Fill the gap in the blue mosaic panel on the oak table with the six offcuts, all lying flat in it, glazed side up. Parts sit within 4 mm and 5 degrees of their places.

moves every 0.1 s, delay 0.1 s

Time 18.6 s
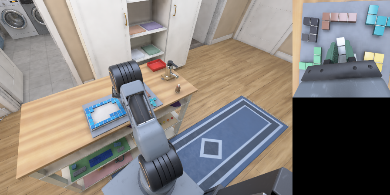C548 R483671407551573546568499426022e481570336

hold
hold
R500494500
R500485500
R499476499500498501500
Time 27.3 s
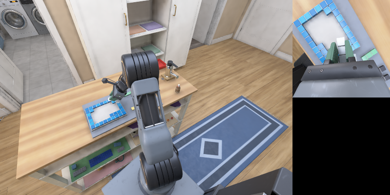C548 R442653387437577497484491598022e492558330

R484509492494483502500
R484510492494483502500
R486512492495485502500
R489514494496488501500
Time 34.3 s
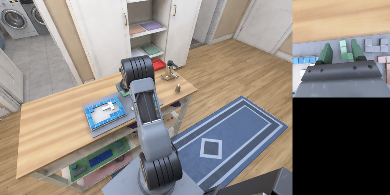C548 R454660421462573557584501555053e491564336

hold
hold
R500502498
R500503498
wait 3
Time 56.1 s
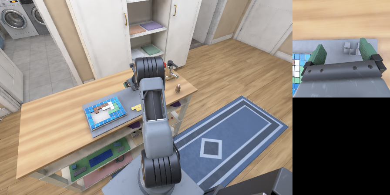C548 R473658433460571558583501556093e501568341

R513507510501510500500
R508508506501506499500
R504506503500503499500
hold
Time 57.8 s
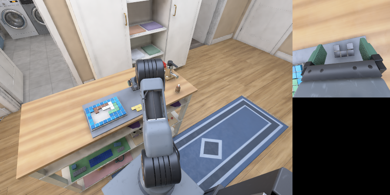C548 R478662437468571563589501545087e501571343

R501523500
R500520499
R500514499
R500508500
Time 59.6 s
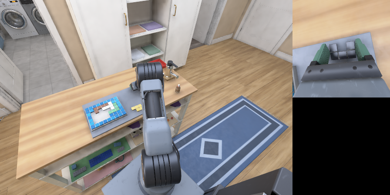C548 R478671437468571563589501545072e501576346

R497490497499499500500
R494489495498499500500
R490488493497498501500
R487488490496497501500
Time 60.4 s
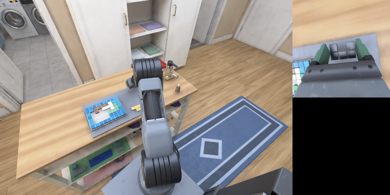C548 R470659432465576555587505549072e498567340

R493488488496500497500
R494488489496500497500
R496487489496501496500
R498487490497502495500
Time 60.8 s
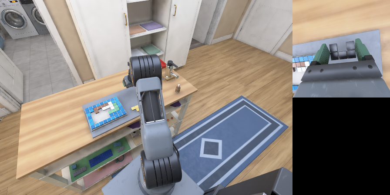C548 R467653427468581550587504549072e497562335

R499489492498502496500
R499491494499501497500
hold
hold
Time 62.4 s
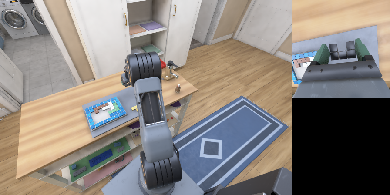C548 R466648423474583549588501547072e495559331

R454509469506501503500
R445510457507502504500
R446509447508502505500
R455509443508502505500
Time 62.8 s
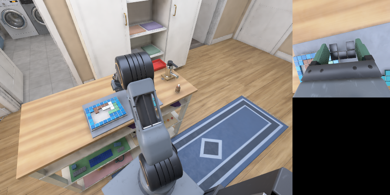C548 R445651408472577557590500544072e485555323

R466507447507502504500
R478505458506501503500
R489503473503501502500
R496502489501500501500
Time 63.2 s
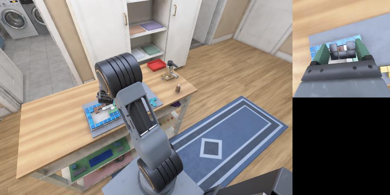C548 R432653388469569565591500542072e479552315

hold
hold
hold
R495504494500499500500
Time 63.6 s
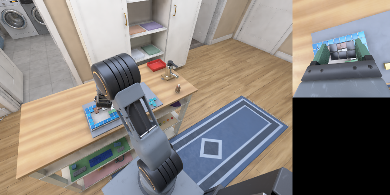C548 R431653386469569566591501542072e479552315

R488508488499498500500
R481511482499496499500
R478512479499495499500
R479513479499496500500
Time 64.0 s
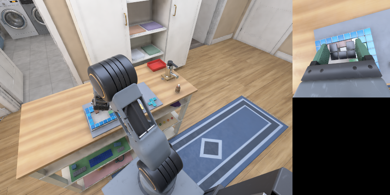C548 R425657380467570563589500546072e475554313

R482514482499496500500
R488514488499497500500
R493511494
R497507498
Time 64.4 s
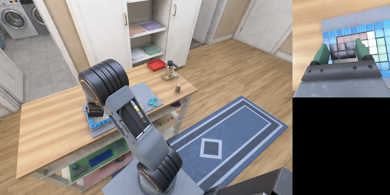C548 R419662374464571561587501550072e470556313

hold
hold
hold
R501502500
R502504501
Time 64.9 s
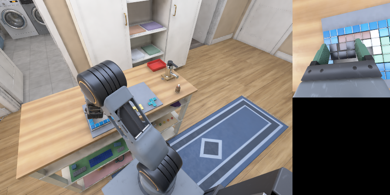C548 R418663373464571561587501550072e470557313

R502506501
R501507501
R500507500
R500507500
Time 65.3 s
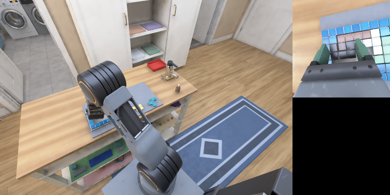C548 R419665374464571561587501550072e469558315

R500505500
hold
hold
R501501500500500499510
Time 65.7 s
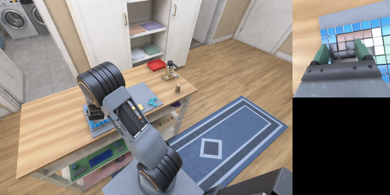C548 R418666374464571561587501550072e468559315

R501501500500500499508
R500501500
hold
hold
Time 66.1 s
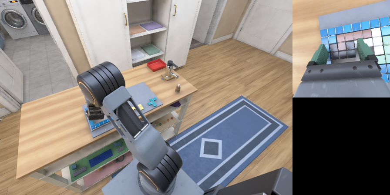C548 R418666374465571561587500550080e468559315

hold
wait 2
R502494501500501500513
R505487502500502500500
R513486503500506500500
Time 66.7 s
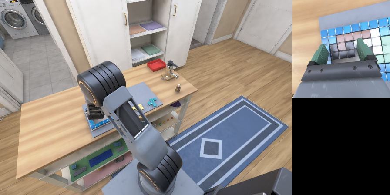C548 R419663374466571561587500549083e470557314

R521488506500510500500
R527492509500513500500
R533496510499516500500
R536498511499518500500
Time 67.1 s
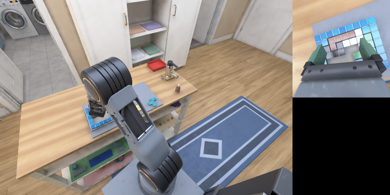C548 R431659377478571566595501531093e475553312

R538500511499519500500
R538501510499519500500
R538501510500519500500
R539501511500520500500
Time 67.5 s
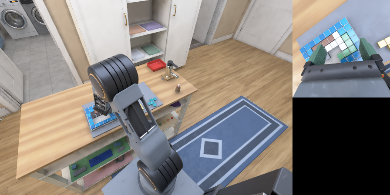C548 R447658382497572569600501504093e479552313

R540502511499520500500
R538502510499519500500
R538501510499519500500
R538501510499519500500
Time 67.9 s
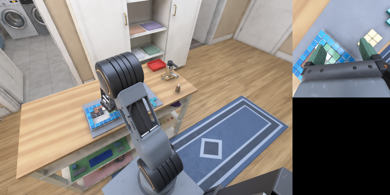C548 R464658386517573566597502474093e482551316

R538501509499519500500
R538501509500519499500
R537501509500519499500
R538501509499519500500
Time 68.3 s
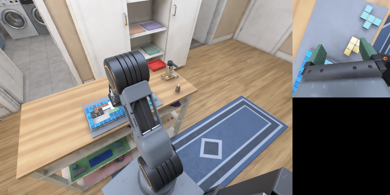C548 R480658390535574558585501448093e486552319

R538501508499519500500
R537500508499519500500
R537501509499519500500
R538501509500519500500
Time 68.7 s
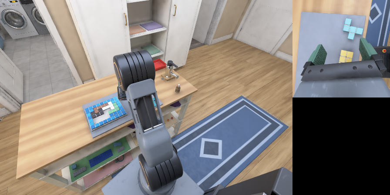C548 R497658394549575544567500425093e491554324

R536502508500519500500
R532503507499517500500
R527505506499514499500
R519506504500510499500
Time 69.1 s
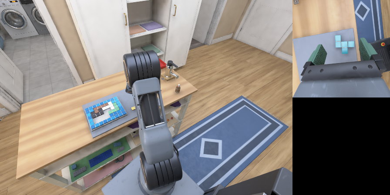C548 R511659397559575530546499411093e495557330

R512507502500506500500
R506505501
R502503500500501500500
hold
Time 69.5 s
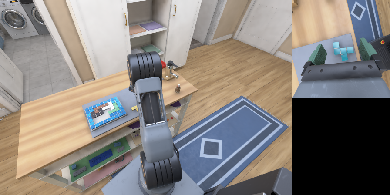C548 R514660397561575526541499409093e496559332

hold
R499506500500500500494
R499511500
R499518500500499501500
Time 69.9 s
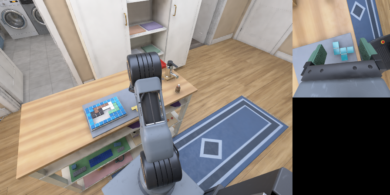C548 R514663397561575526540499409093e496560333

R500522500
R500520500
R500513501
R500507500
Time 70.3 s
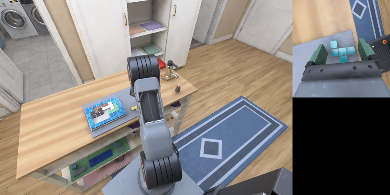C548 R514670397560575527541500409087e495564337

R500505500500500500475
hold
R500502500
hold
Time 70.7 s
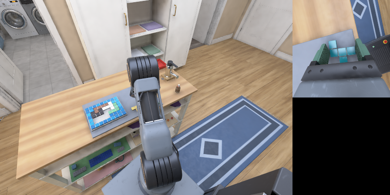C548 R514671397560575527541500409072e495565337

hold
R500494500
R499486499
R493480497
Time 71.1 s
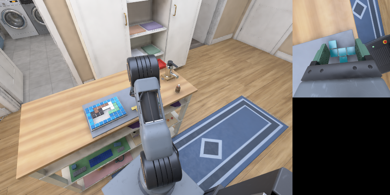C548 R514668397560576527541500409072e495563335

R486477495
R474480491500499500500
R463485487
R455491484500499500500
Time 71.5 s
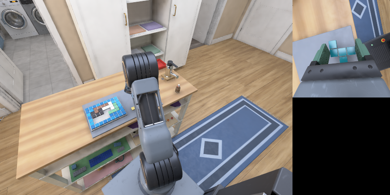C548 R503659394560575528542500409072e491557329

R452496483500498500500
R451500483
R450501483500498500500
R450502483
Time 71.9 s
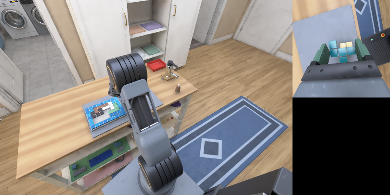C548 R482657386559575530545500411072e481557324

R450502483499498500500
R450501483499498500500
R451502483500498500500
R451503483
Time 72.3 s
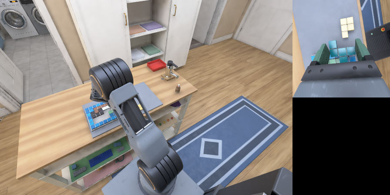C548 R460657379559575531547499412072e471560320

R451505483500498500500
R458508485
R465510488
R477512493500499501500
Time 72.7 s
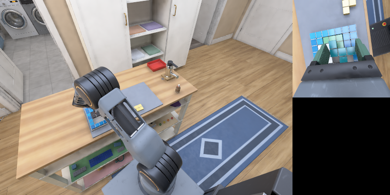C548 R442660372558575532549499413072e461566317

R488512496
R496508499
R499504500
hold
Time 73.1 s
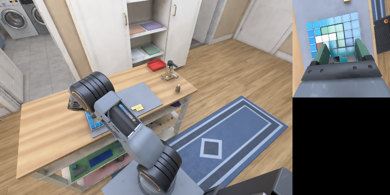C548 R438663371557575532550499413072e459569317

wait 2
R500503500501500499500
R500505501
R500506501
R500506500
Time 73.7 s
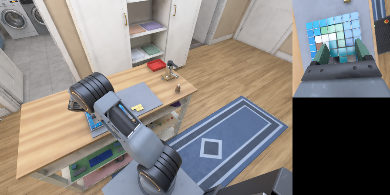C548 R438664371558574533550500413072e458570318

R500506500
R500505500
hold
R500502500
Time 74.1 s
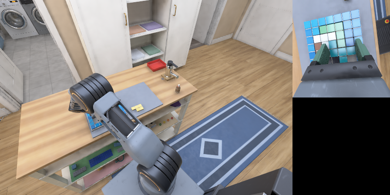C548 R438666371558574533550500413072e457571318

hold
hold
R500501500500500500510
R500501500500500500508
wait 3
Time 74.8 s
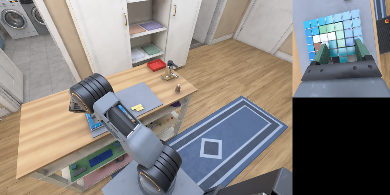C548 R438666371558574533550500413079e457571318

hold
hold
hold
R502494501
R505487502
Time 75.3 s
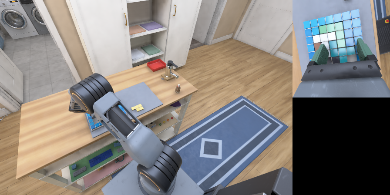C548 R439665371558574533550500413080e458570318

R515485504500501500497
R525488507
R535491510500501500500
R542493512
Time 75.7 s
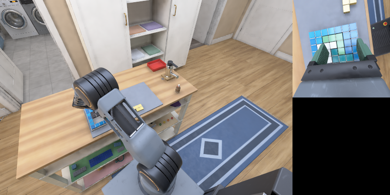C548 R449659374558575532549500413077e465564318

R547496513499501500500
R550498514499502501500
R551500515
R549501514500501500500
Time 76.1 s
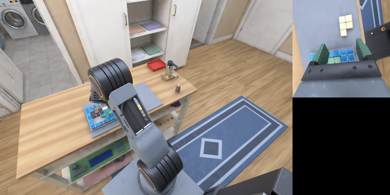C548 R470658380558576530547500412077e476558321

R544502512500501500500
R537504510500502500500
R526506508
R516507505
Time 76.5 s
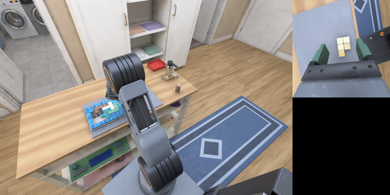C548 R486659385558576529545499411077e483556324

R507505502
hold
R500501500
R500501500
R500502500500500500485
R500506500
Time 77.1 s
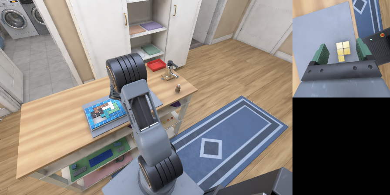C548 R488660385558576529545499411077e484557325

R500511500
R500517500500500501500
R500521500
R500519500
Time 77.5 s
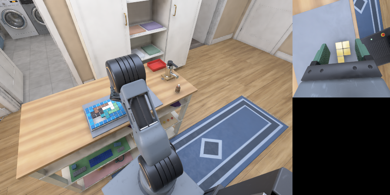C548 R488665385558576529545500411063e482560328

R500513500
R500508500
R500505500500500500475
hold
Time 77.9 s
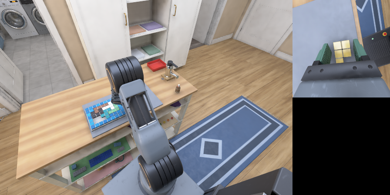C548 R488670385558576529545500411062e481562330

R500502500
hold
hold
hold
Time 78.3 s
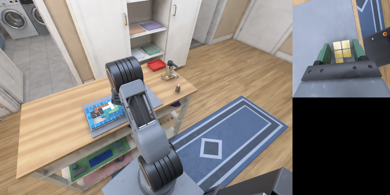C548 R488671385558576529545500411050e481563330

hold
hold
hold
R500495500
R500487499
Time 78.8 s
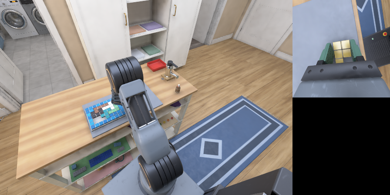C548 R488670385558576529545500411047e481562329

R499479499500499500500
R497474499500497501500
R492472497500493503500
R488473495501489504500
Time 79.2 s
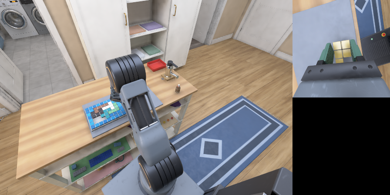C548 R487660385556577531548500412047e485555322

R485479494501486505500
R484487494501485506500
R483493494501484506500
R483496494501484506500
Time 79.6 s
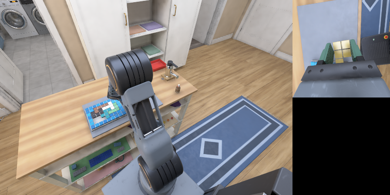C548 R481652382541580543565506425047e488548313

R483497494501485506500
R484498494501485506500
R486498494501487505500
R489499495501490504500
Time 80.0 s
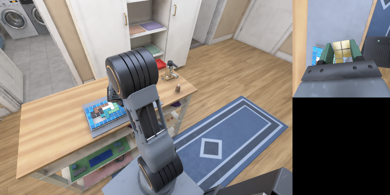C548 R473650379523582551580514442047e491545308

R494500498
R499501499500498501500
hold
R500502500500500500500
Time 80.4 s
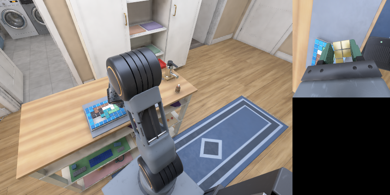C548 R471650378517583553584517448047e492544306

hold
R498502501500498499500
R493502503499490499500
R485502505499481498500
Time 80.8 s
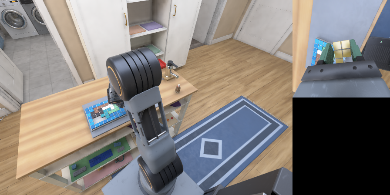C548 R470650379516583554585516450047e491544307

R478503505499471496500
R471503503500462495500
R466503501500455494500
R463504496501449493500
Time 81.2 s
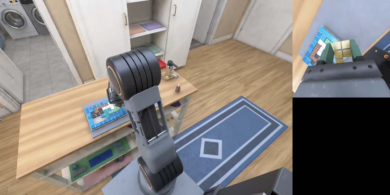C548 R460650381495583555599509496047e491545308

R463504490503445493500
R464504483505442493500
R469505477506444494500
R475506474506447496500
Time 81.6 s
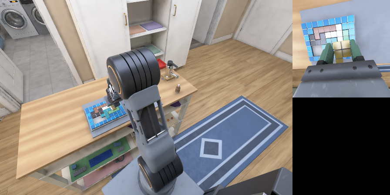C548 R443650376463583541571497570047e490545309

R482505473506453497500
R488504475505460498500
R492503479504468499500
R495503485502477500500
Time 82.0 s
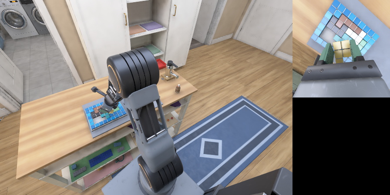C548 R436651365446582517513487598047e490546310

R498502492501488500500
hold
R500501499
hold
